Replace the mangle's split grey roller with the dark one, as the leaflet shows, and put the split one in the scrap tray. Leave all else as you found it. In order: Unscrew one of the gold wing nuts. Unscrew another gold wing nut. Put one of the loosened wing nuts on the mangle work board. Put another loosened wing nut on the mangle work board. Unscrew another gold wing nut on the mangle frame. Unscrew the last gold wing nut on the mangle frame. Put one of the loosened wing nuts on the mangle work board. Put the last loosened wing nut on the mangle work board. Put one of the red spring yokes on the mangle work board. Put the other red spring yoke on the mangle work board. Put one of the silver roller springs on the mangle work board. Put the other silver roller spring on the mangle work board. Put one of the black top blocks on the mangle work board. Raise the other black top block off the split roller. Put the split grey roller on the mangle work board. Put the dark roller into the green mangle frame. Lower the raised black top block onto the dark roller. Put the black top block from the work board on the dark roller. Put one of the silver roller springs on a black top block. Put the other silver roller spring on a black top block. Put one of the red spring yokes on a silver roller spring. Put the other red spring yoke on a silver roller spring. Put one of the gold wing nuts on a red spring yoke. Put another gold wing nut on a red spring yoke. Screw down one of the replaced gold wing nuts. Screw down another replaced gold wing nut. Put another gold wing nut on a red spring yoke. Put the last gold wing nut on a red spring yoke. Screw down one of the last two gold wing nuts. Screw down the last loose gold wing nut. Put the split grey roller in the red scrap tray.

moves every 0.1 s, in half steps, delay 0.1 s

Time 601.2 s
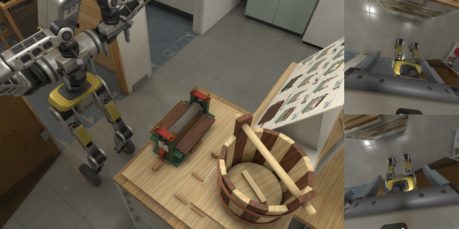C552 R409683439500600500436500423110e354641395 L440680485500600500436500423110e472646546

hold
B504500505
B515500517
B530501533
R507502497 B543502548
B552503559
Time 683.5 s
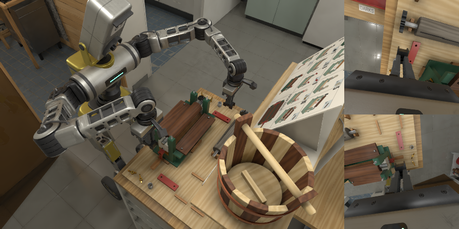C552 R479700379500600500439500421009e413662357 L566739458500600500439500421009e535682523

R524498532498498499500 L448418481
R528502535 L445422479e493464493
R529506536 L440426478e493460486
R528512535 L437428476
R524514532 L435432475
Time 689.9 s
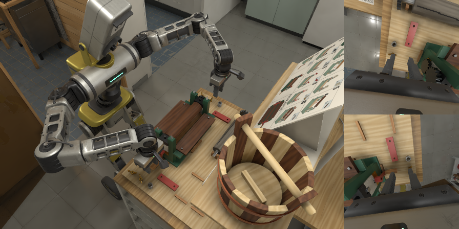C552 R478732365500600500441500419035e408677350 L554733464500600500439500421034e532681532

R488584471 L526578522
R493576481500502500500 L516572513
R497558491 L508552505
R498534496 L503532502
R498514499500502500500 L500514500
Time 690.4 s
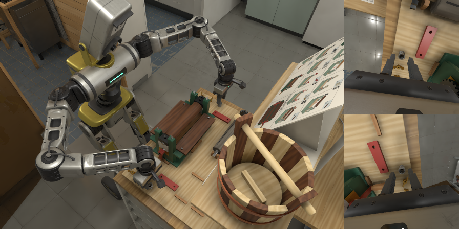C552 R475752359500600500439500420035e405687348 L559751468500600500439500421034e532688535

hold
hold
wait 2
R501514503e500500500 L498512499500502500500
R500526504e504502500 L497526501
R498528503 L497530501
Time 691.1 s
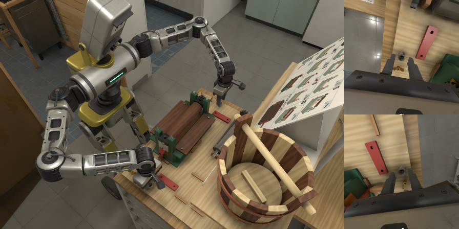C552 R475754359500600500439500421035e405687348 L559753468500600500439500421034e532689535

R499524502 L500524500
R500516500 L500514500
hold
hold
R500498500498500499465 L498500499500500500465
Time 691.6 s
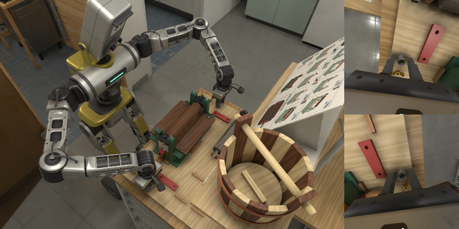C552 R475759360500600500439500421035e406689348 L559759468500600500438500421034e533690534

hold
R500500500500500500500 L500500500
hold
hold
hold
R500488500 L500488500
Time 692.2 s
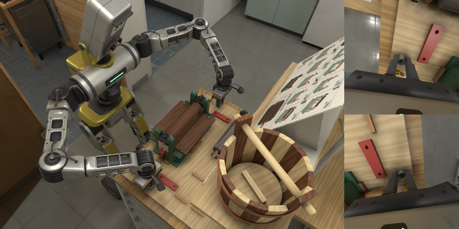C552 R475759360500600500439500421021e405689348 L559759468500600500438500421021e533690534

R500472500 L500472500
R502448504 L497448498e498478499
R503428509 L493428493
R509418520 L482418484
R516414534 L470414476
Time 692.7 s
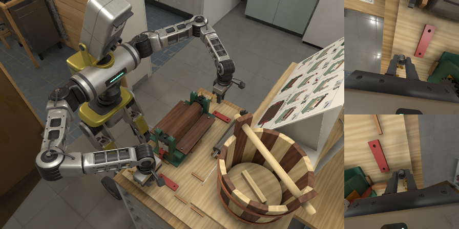C552 R476746361500600500439500421021e405683349 L557746467500600500438500421021e532685535

R522418547 L461416468
R525422554e532456516 L456422462
R527428558e535454520 L451428459
R528432563 L447430456
R530436567 L444436454
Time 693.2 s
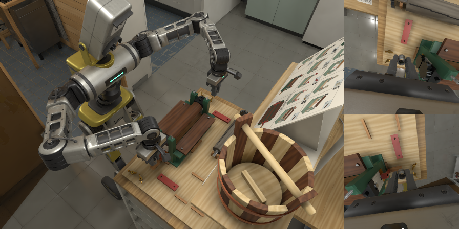C552 R482726374500600500439500421021e413674352 L547725459500600500438500421021e533678529

R532442568 L442442450
R530456567 L442456450e499464454
R528472563 L447472456
R519494541 L466494471
R510512518 L485512486
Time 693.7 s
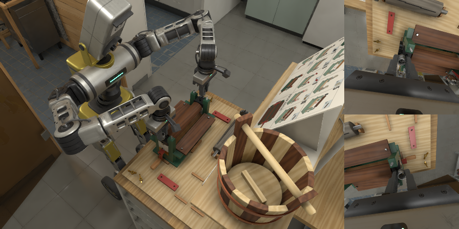C552 R490712392500600500439499421021e426666361 L531712446500600500438500421021e533669517

R504514505 L494514494
L498506499
hold
hold
hold
R500504500 L500502500
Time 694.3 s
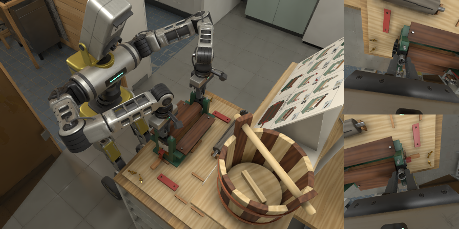C552 R491714395500600500439500421021e427666362 L529714444500600500438500421021e533669515

R498508499 L500508500
R498510499 L500510500
R500510500 L500510500500498500500
R500512500 L500512500
R500512500 L500512500
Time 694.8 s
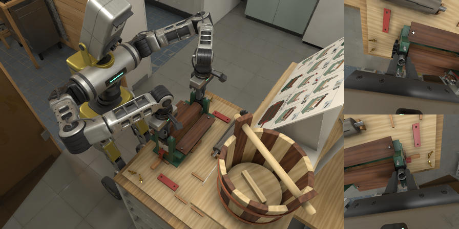C552 R491716394500600500439500421021e427667361 L529715444500600500439500421021e534670515

R500512500 L500510500
R500510500 L500510500
R500510500 L500510500
L500508500
hold
